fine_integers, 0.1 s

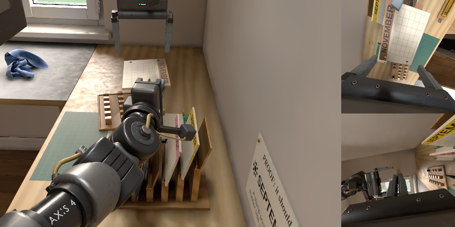R 466 17 288, 19 98 2, 6 1 -100, 4. L 418 144 329, 0 0 -100, -99 -12 0, 110. Base. Camera 484 -581 602, 1 84 -54, 100 1 4
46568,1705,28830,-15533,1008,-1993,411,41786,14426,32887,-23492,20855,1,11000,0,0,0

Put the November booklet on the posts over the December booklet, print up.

46242,2044,28738,-15690,1429,-1441,11,41858,13299,32074,-23509,20880,26,11000,16,0,-2
